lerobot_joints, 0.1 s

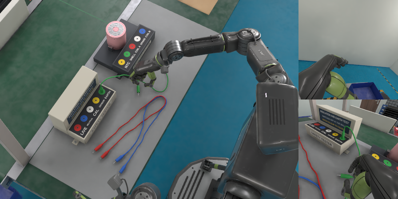R joints 46 52 -56 97 68 -47 31, 527 -182 30, -8 40 -91, 98 21 1, 10, tips 18 29 106, 18 64 108, 6 44 74, -10 40 66, -22 39 60. L joints -8 108 41 122 55 -94 141, 453 444 465, 86 5 -51, 1 -100 -8, 96, tips 15 12 123, 21 -106 124, 4 -106 125, -13 -107 122, -28 -104 102. Torso joints 350. Base. Camera 216 529 1546, 15 -40 -90, -90 -42 3
{"right_j1.pos": 46.2, "right_j2.pos": 51.8, "right_j3.pos": -56.1, "right_j4.pos": 96.8, "right_j5.pos": 68.1, "right_j6.pos": -46.6, "right_j7.pos": 31.3, "right_grip.pos": 10, "right_thumb_x.pos": 17.7, "right_thumb_y.pos": 29.2, "right_thumb_z.pos": 106.4, "right_index_x.pos": 17.9, "right_index_y.pos": 64.4, "right_index_z.pos": 107.8, "right_middle_x.pos": 6.5, "right_middle_y.pos": 43.5, "right_middle_z.pos": 74.3, "right_ring_x.pos": -9.9, "right_ring_y.pos": 39.9, "right_ring_z.pos": 65.9, "right_little_x.pos": -21.6, "right_little_y.pos": 39.1, "right_little_z.pos": 59.7, "left_j1.pos": -8.1, "left_j2.pos": 108.3, "left_j3.pos": 41.4, "left_j4.pos": 122.4, "left_j5.pos": 54.7, "left_j6.pos": -94.5, "left_j7.pos": 141.2, "left_grip.pos": 100, "left_thumb_x.pos": 15.0, "left_thumb_y.pos": 12.0, "left_thumb_z.pos": 123.1, "left_index_x.pos": 21.1, "left_index_y.pos": -105.6, "left_index_z.pos": 124.2, "left_middle_x.pos": 4.0, "left_middle_y.pos": -106.2, "left_middle_z.pos": 125.3, "left_ring_x.pos": -12.6, "left_ring_y.pos": -106.9, "left_ring_z.pos": 121.5, "left_little_x.pos": -28.2, "left_little_y.pos": -104.4, "left_little_z.pos": 102.2, "t1.pos": 350.1, "forward.pos": 0.0, "left.pos": 0.0, "turn_left.pos": 0.0}

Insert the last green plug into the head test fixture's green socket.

{"right_j1.pos": 48.8, "right_j2.pos": 49.8, "right_j3.pos": -58.3, "right_j4.pos": 92.1, "right_j5.pos": 73.7, "right_j6.pos": -46.7, "right_j7.pos": 22.7, "right_grip.pos": 10, "right_thumb_x.pos": 18.1, "right_thumb_y.pos": 29.0, "right_thumb_z.pos": 106.9, "right_index_x.pos": 17.8, "right_index_y.pos": 64.6, "right_index_z.pos": 107.9, "right_middle_x.pos": 6.3, "right_middle_y.pos": 43.6, "right_middle_z.pos": 74.8, "right_ring_x.pos": -9.9, "right_ring_y.pos": 39.9, "right_ring_z.pos": 66.7, "right_little_x.pos": -21.4, "right_little_y.pos": 39.1, "right_little_z.pos": 59.8, "left_j1.pos": -8.1, "left_j2.pos": 108.5, "left_j3.pos": 41.5, "left_j4.pos": 122.2, "left_j5.pos": 54.9, "left_j6.pos": -94.5, "left_j7.pos": 141.0, "left_grip.pos": 100, "left_thumb_x.pos": 15.0, "left_thumb_y.pos": 11.9, "left_thumb_z.pos": 123.1, "left_index_x.pos": 21.1, "left_index_y.pos": -105.6, "left_index_z.pos": 124.2, "left_middle_x.pos": 4.0, "left_middle_y.pos": -106.2, "left_middle_z.pos": 125.3, "left_ring_x.pos": -12.6, "left_ring_y.pos": -106.9, "left_ring_z.pos": 121.5, "left_little_x.pos": -28.2, "left_little_y.pos": -104.4, "left_little_z.pos": 102.2, "t1.pos": 348.5, "forward.pos": 0.1, "left.pos": 0.0, "turn_left.pos": 0.0}
